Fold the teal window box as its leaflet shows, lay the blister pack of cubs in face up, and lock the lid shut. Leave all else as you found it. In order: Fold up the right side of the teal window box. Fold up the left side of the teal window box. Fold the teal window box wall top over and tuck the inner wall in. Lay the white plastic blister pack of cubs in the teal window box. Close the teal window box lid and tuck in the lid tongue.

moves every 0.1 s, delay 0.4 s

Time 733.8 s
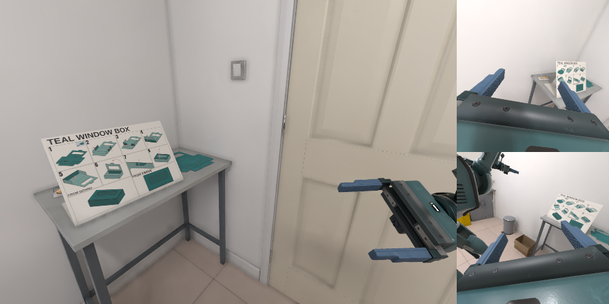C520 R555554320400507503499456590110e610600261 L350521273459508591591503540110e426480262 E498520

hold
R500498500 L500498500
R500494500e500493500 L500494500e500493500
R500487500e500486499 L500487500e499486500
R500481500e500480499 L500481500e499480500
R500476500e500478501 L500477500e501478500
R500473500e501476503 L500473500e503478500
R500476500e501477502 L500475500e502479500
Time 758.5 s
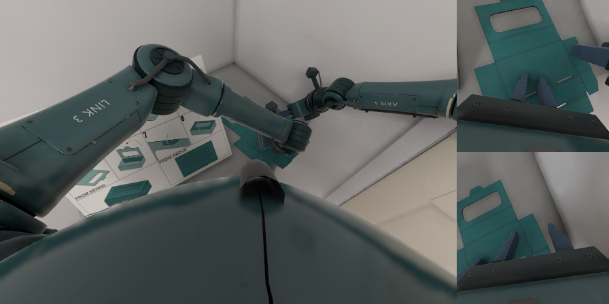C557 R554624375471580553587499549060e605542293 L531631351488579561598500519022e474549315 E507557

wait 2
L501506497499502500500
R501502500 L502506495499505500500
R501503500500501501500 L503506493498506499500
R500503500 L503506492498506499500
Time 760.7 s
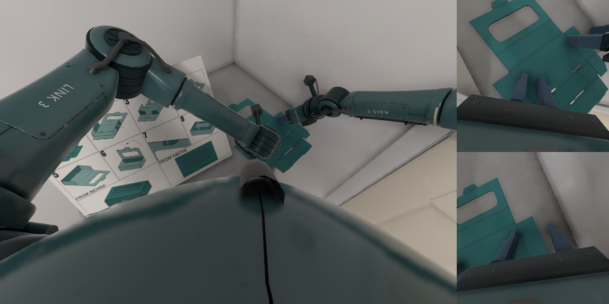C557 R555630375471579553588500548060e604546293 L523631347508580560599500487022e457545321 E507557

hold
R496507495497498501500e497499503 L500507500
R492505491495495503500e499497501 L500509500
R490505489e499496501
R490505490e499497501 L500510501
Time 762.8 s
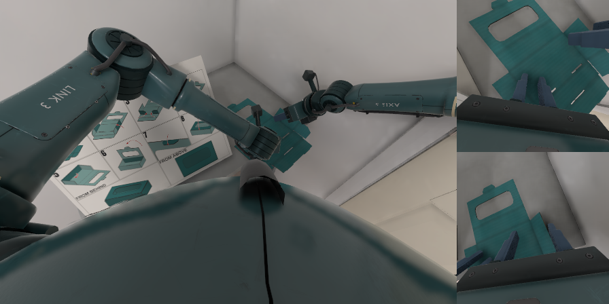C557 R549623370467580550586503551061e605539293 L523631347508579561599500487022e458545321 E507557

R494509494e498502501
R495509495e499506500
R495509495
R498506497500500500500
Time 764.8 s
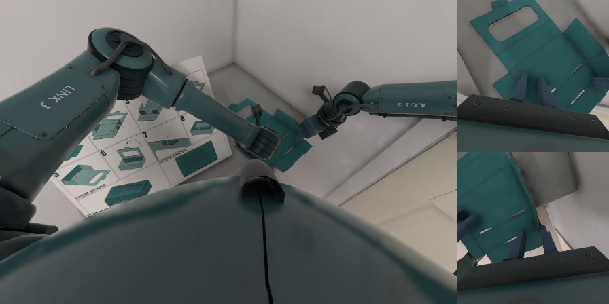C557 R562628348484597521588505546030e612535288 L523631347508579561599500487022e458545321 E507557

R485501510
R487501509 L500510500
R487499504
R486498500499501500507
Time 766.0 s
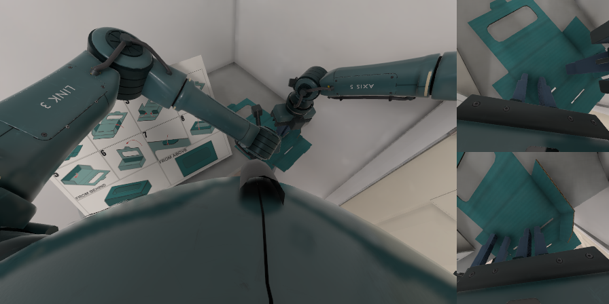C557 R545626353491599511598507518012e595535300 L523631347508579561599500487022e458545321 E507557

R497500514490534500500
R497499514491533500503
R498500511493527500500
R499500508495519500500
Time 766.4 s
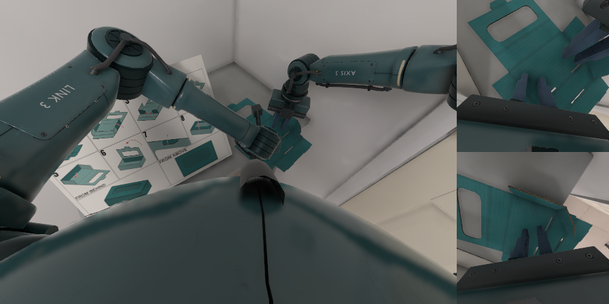C557 R544625359492600500594507467022e587538304 L523631347508579561599500487022e458545321 E507557

R499501505497510500500
hold
R500501501
hold
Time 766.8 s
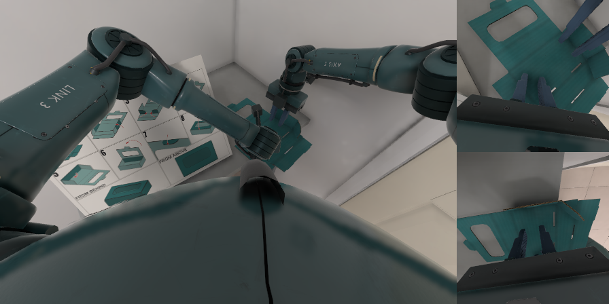C557 R543624364490599492571502429026e579542306 L523631347508579561599500487022e458545321 E507557

hold
hold
hold
hold
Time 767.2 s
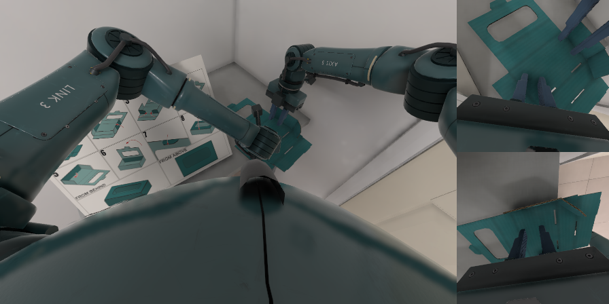C557 R542624365490599491567500425026e577543307 L523631347508579561599500487022e458545321 E507557

R501502502
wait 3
R500509503499499500500
R499516505 L499507500498499500506
R499518503500499500500 L496495498498492500500
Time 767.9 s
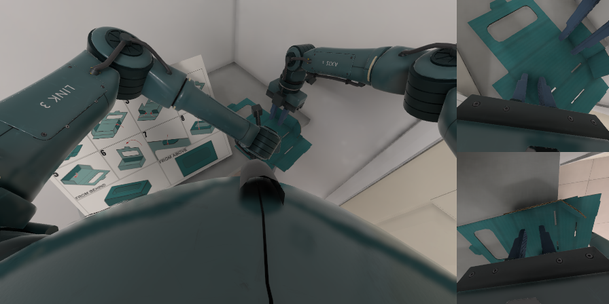C557 R543625365490599491567500426026e577543307 L523631347508579561599500487022e458545321 E507557

R500514502 L493482496498484500515
R500511500 L490480495500475500500
R500509500 L487489492500468500513
R500510499 L486499492499465501500
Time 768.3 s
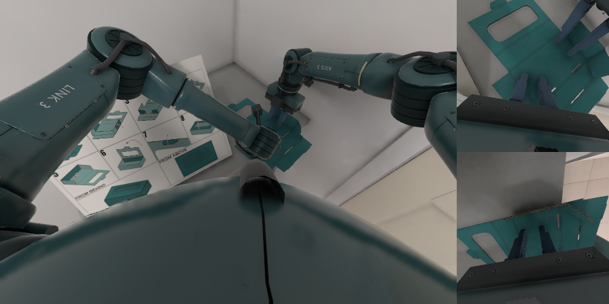C557 R542629366490599490568500426026e574546307 L523631347507579560599500488027e457545320 E507557

L486501493499465501513
L485502493499465501500e515511494
L486503494500467500500
L492507496500479500500
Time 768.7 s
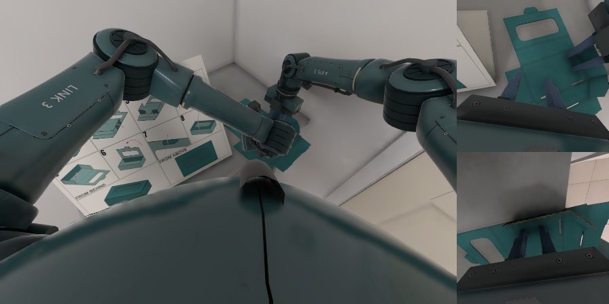C557 R542631367490599491568500427026e572548307 L518624344484580558596499527050e460545320 E507557

L497512499
L500514501
L500513501
L501513501
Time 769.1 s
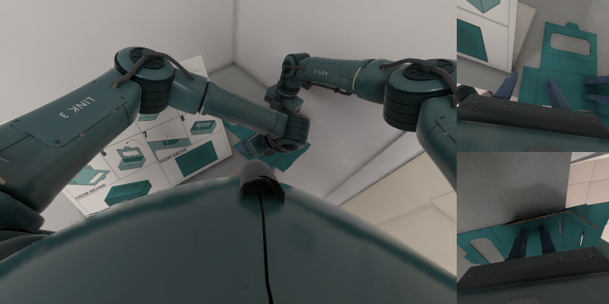C557 R542631367490599491568500427026e572548307 L512625341459580544572499569059e466551318 E507557

L501512502
L500509501
hold
hold
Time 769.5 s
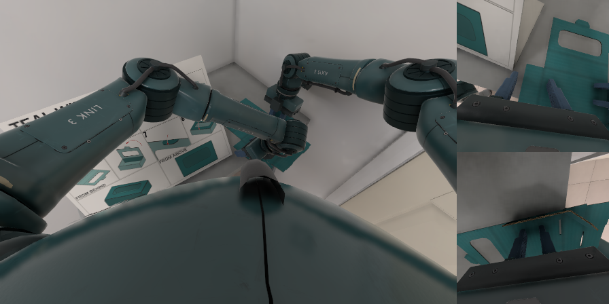C557 R542631367490599491568500427026e572548307 L512630341458580543571500571059e468554316 E507557

hold
hold
L501505503499499498500
R499511499 L503503504501498497500
L506502507501498497500
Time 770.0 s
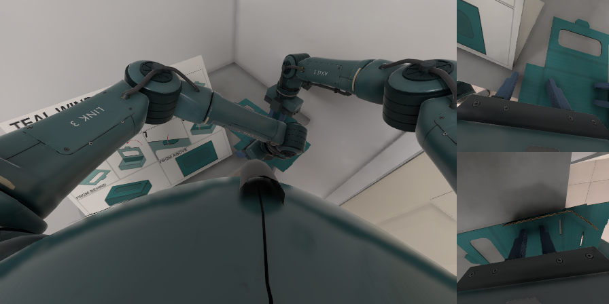C557 R543631367490599492568500427026e572548307 L512631341458579545571498571059e468555316 E507557

L508503508
L506503507
L503502504500501499500
L501500503
L501497503
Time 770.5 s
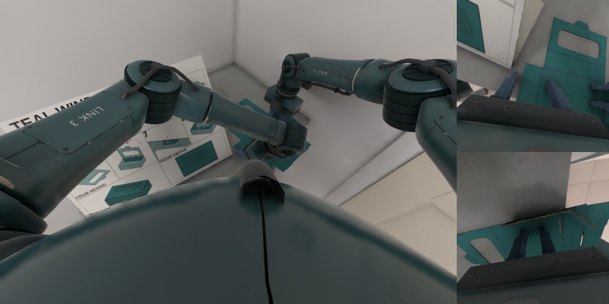C557 R543631367490599492568500427026e572548307 L513631342459579545569495572060e468555316 E507557

L502494503
L502493504
L503492504
L504491505
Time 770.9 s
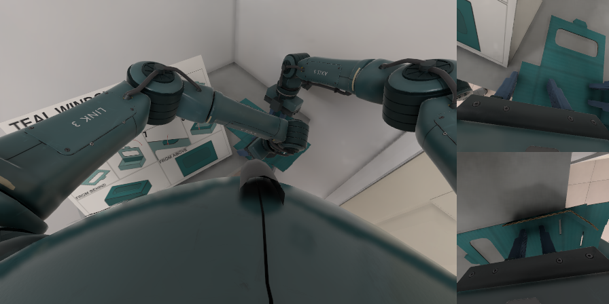C557 R543631367490599491568500426026e572548307 L514631343459580544569496572060e469555316 E507557

L505491506
L506491507
L507492508
L508494509500500499489
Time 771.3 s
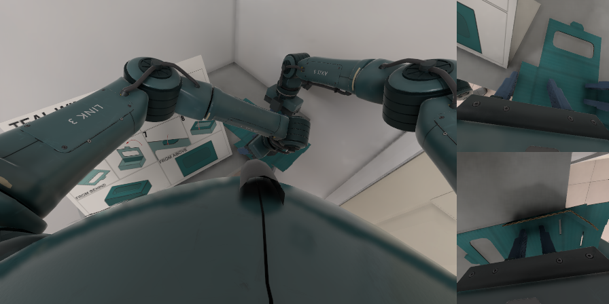C557 R543631367490599491568500426026e572548307 L514628343459580544569495572060e469554317 E507557

L509497510
L509501510501501499478
L508505509
L507507507500500500466
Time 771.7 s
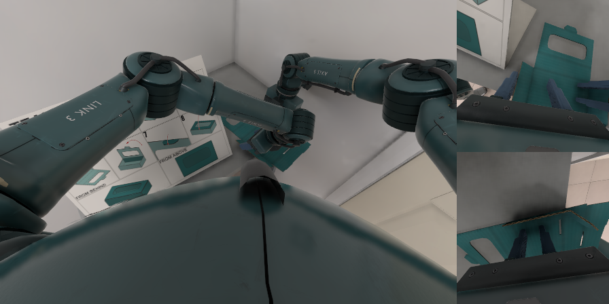C557 R543631367490599492568500426026e572548307 L516624345459580544569495572060e470552317 E507557

L507508507
L506509506
L506509506
L504507504
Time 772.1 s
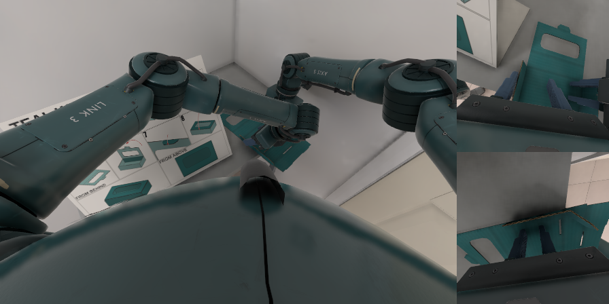C557 R542631367490599492568500426026e572548307 L519624348460580545569495572056e473552316 E507557

L499499495
L496494483500501499500
L499497471499505499500
L506504462498510498504
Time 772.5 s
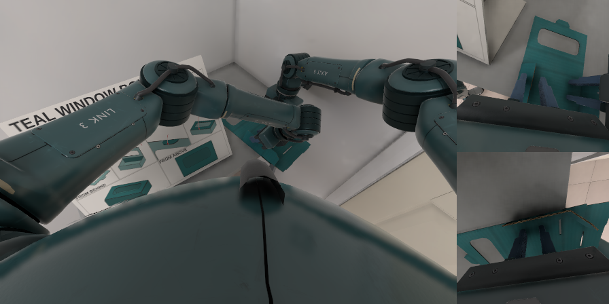C557 R543631367490599492568500426026e572548307 L522626350459580544569495572026e476554313 E507557

L516508460497513498500
L523507465496514498500
L524505474496515498500
L520504482496515498500
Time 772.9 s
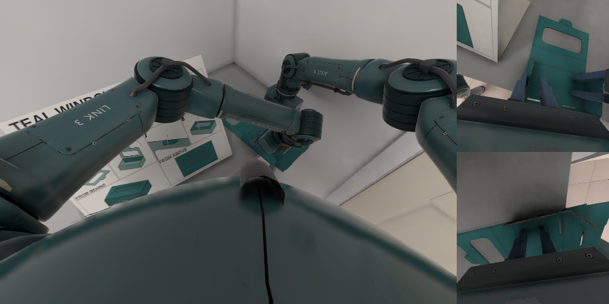C557 R543631367490599491568500426026e572548307 L521625343462580546571494570026e473553315 E507557

L517504492496515498500
L516503500496515498500
L514502508495515498500
L512501514495515498494
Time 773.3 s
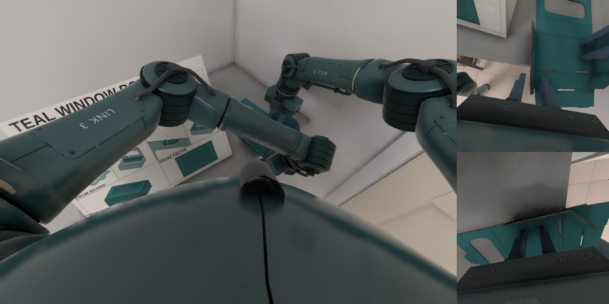C557 R542631367490599492568500426026e572548307 L530628328474583549584495554030e476554314 E507557

L507501521497511499500
L501501525498506499487
L495501525
L490501523500500500485
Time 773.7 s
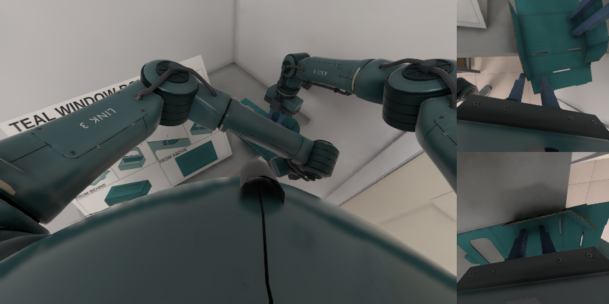C557 R542631367490599492568500426026e572548307 L536629327487587548594495535030e476553314 E507557

L488502521500500500500e489495505
L488503521
L493503519
L501502515
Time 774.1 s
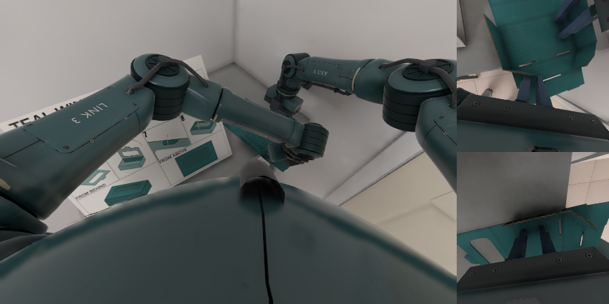C557 R542631367490599491568500426026e572548307 L537629336493589546597495524012e472552316 E507557

L513500508501500499500
L521496501503500497500
L514484497505500495500
L499474497505499494510
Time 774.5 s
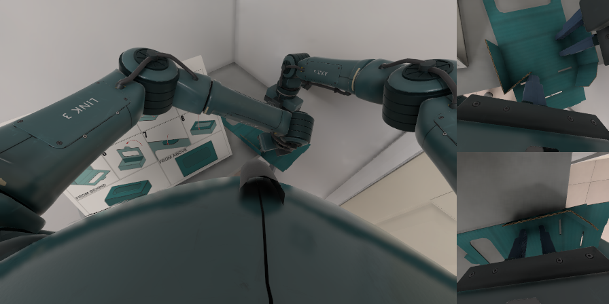C557 R543631367490599492568500426026e572548307 L533629344493589546597495524000e468551317 E507557

L482479499499496495500
L469490502491492497526
L455496505484488499500
L448495505479485500517e454493508
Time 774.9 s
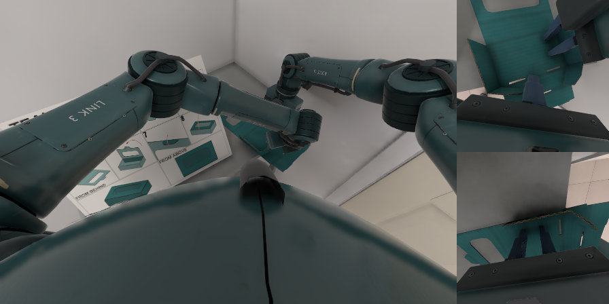C557 R542631367490599492568500426026e572548307 L538626345496587549597491524000e471550316 E507557

L454496504480487501500
L466497503484490502500
L482500502491495502500
L494501502496498501500
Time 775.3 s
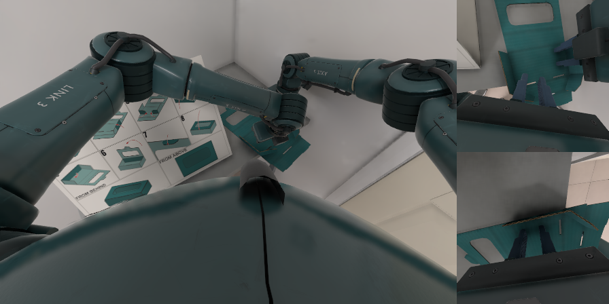C557 R542631367490599492568500426026e572548307 L526620345496591540593488536026e457546321 E507557

hold
hold
hold
hold
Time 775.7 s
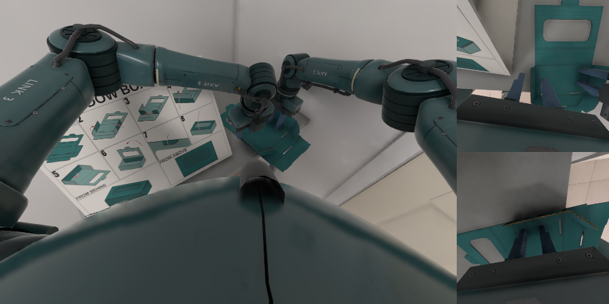C557 R543631367490599491568500426026e572549307 L511618345491598518586499551034e446545322 E507557

hold
L500502502
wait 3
L501515502
L500527503499498500492
L498530504491489498500
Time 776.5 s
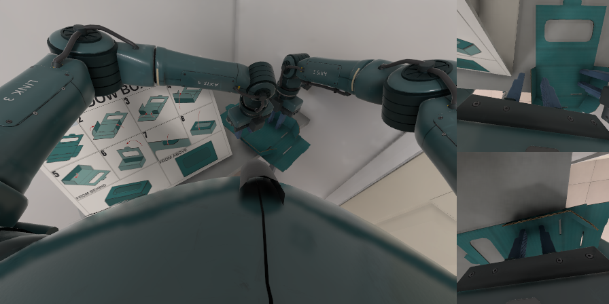C557 R542631367490599492568500426026e572549307 L511618345490598517586500551034e446545322 E507557

R500508498 L497525505484480497490
R499497498 L497520504487484498500
R499482496499499500497 L499515501495493499500
R502464492 L501510500
R509457485502500499490 L500509499
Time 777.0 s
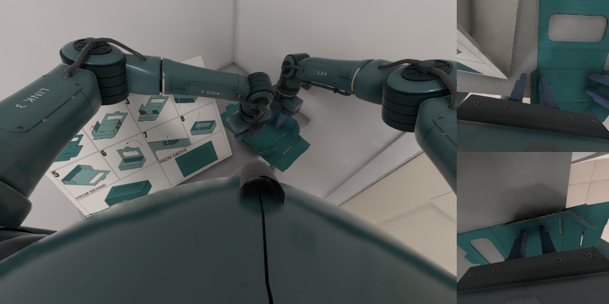C557 R542631367490599492568500426026e572549307 L510627346490599512583502556026e447550321 E507557

R521472473503500497500 L500510499
R531490462504500495493e546468482
R535501457504500495500e544472477
R535505457504500496495e542484475
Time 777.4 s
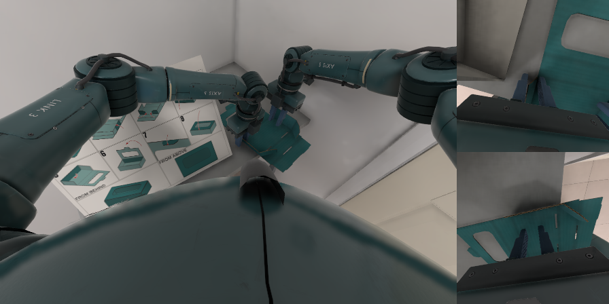C557 R542624364490599491568500427023e577542306 L510633347492600499573507568021e449555319 E507557

R533515460502500497500e540503474
R530525466501500498500e533516477
R522528475
R515523484500500499500e514515489
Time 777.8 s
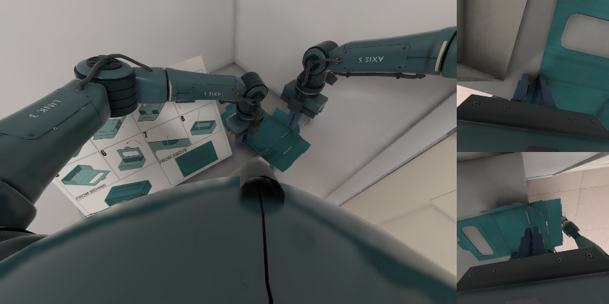C557 R553616350496600497568500427004e596528299 L510633347492600500573506568021e449555320 E507557

R508514493e507510494
hold
R500501501
hold
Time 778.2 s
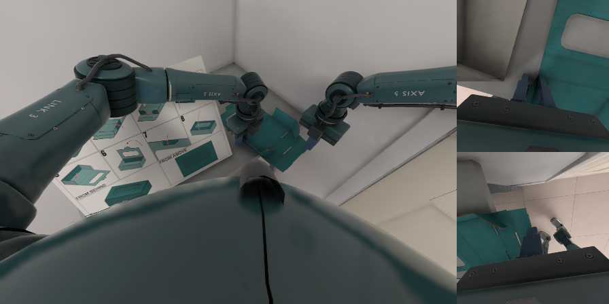C557 R565625335500600500568500427000e610531290 L510633347492600500573506568021e448555320 E507557

hold
hold
R500511502 L499509498499501501505
R499521503
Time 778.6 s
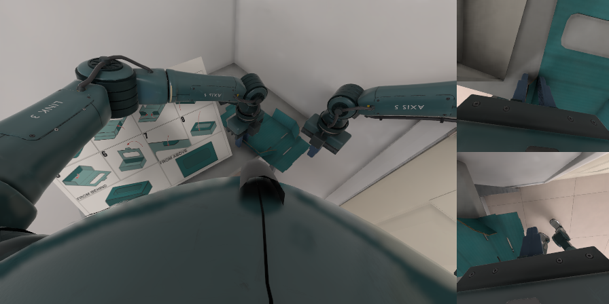C557 R567629333500600500568500427000e611535288 L510634347492600500573506568021e449556319 E507557

R498526503 L499510498
R497522504
R496510505
R495497506
R495488507
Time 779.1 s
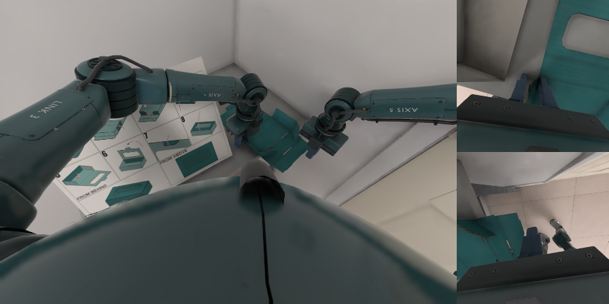C557 R567633334500600500568500427000e610537290 L510634347492600499573506568025e449556320 E507557

R496486506
R493484507
R491485509
R487487512
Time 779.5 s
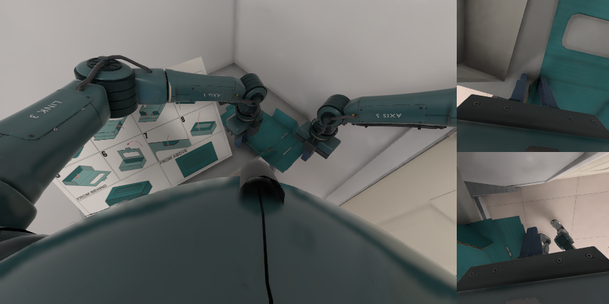C557 R566638335501600500568500427000e608540292 L510634347492600500574506568025e448556320 E507557

R485490514
R484492515
R484495515
R485495514
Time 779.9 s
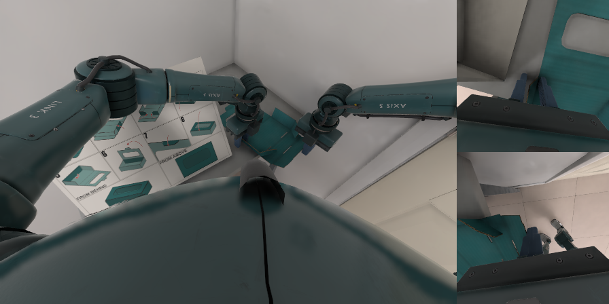C557 R564631338501600500568499427000e607537292 L509634347492600500573506568025e448556320 E507557

R486493514 L499510498499500501495
R486490515 L500510499
R486489515 L501510500500500501486
R486488515 L503510501501500499500
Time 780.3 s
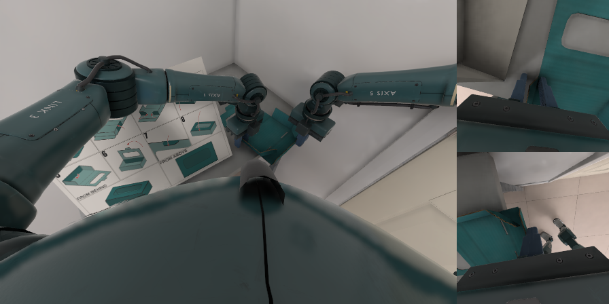C557 R558627343501600500568500427000e603536296 L510634347492600500573506568025e448556320 E507557

R487488514 L502510500501500499488
R488490513 L502510500502499498500
R489494512 L502510500502499498500
R491500511
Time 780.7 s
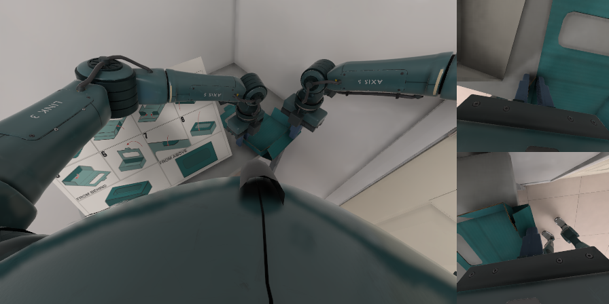C557 R553623348501600500568499427000e597536299 L510634348493600501573505568012e449556319 E507557

R492505510500500501510 L502510500
R495507507
R499507504500500500519
R502506501
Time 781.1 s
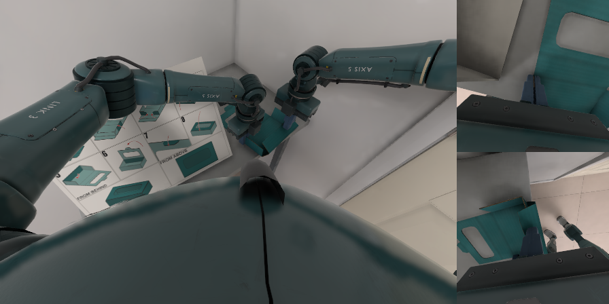C557 R548618354501600500568500427000e592535302 L511634349497600504571500570001e448556320 E507557

R503505499500500500515
R504506498
R503506499500500500512e501498500
R503507499
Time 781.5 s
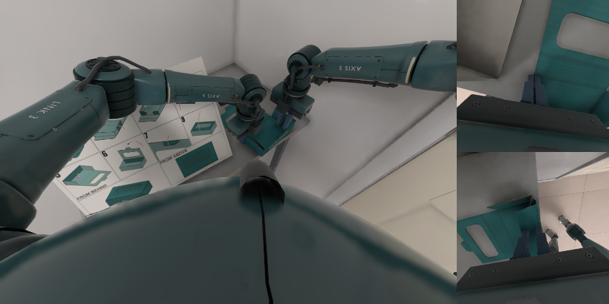C557 R546620356500600500568500427019e589537303 L512634349496600504571500570001e448556320 E507557

R502507500
hold
R501508500
R501509500
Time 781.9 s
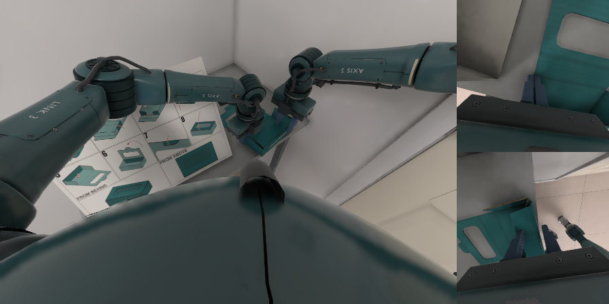C557 R547620355500600500568500427041e590536303 L511633349497600504571500570001e448556320 E507557

R501511500
R501513500
R501513500
hold
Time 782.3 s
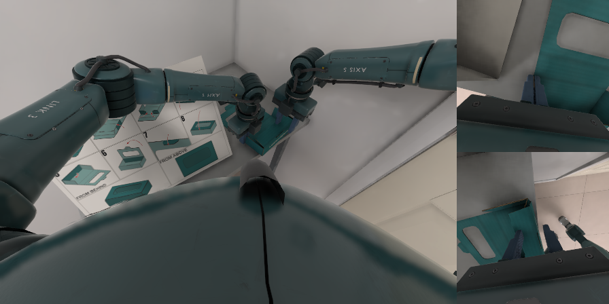C557 R547620355500600501568501427041e591535302 L512633349497600504571500570001e448556320 E507557

R501511500
hold
hold
hold
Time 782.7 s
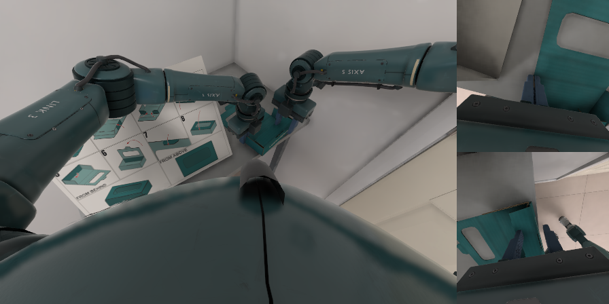C557 R547622355500600502568502427041e591536303 L512633349497600504571500570001e448556320 E507557

R501506500
R501502500
R500500500
R500498500
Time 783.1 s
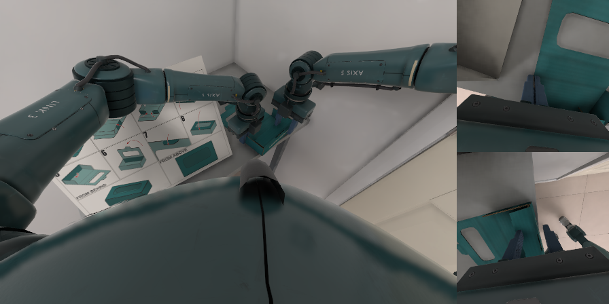C557 R547622355500600502568501427041e591536303 L512633349497600504571500570001e448556320 E507557

hold
R501499500
hold
hold
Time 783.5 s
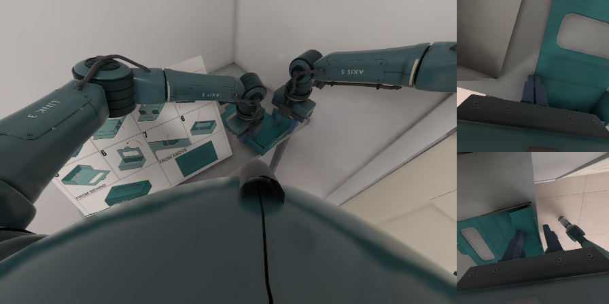C557 R547621355500600501568501427042e590536302 L512633349496600504571500570001e448555320 E507557

hold
hold
hold
R500503502
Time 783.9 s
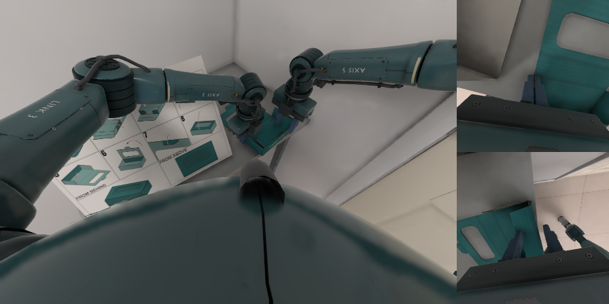C557 R547621354500600501568500427042e591535302 L512633349496600504571500570001e448555320 E507557

R500504502
R500504501
R501504501
R501504501
R501505501
hold
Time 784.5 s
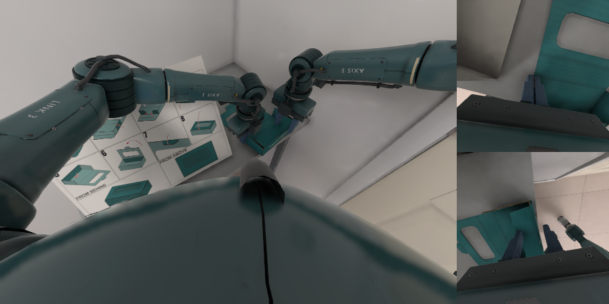C557 R547621355500600500568500427042e590536302 L512633349497600504571500570001e448556320 E507557

R501506501
R501506501
R500506501
R500506501
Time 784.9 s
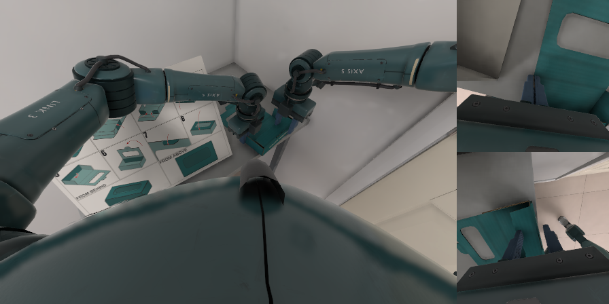C557 R547621355500600501568500427042e590536303 L512633349497600504571500570001e448556320 E507557

R500506501
hold
hold
hold
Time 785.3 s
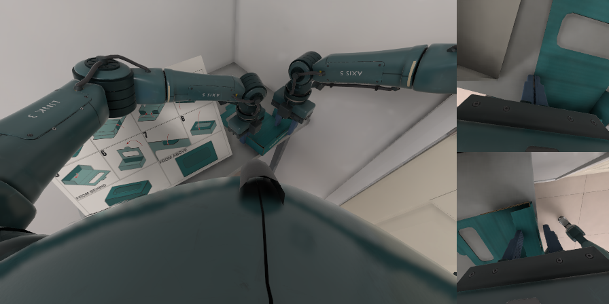C557 R547623355500600501568500427042e590537303 L512633349497600504571500570001e448556320 E507557

hold
hold
R501505502499500500495
R501507503
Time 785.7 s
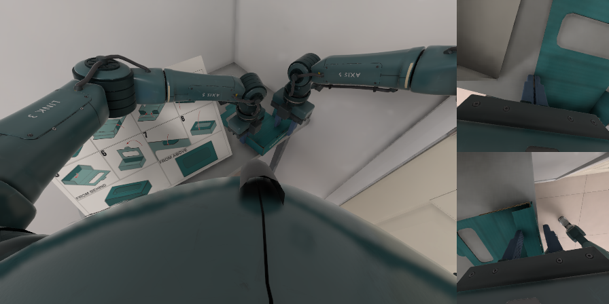C557 R547624355500600501568500427042e590537303 L512633349497600504571500570001e448556320 E507557

R501508503500500500495
R501509502500500500495
R501510500
R502510499499500500495
R503510498
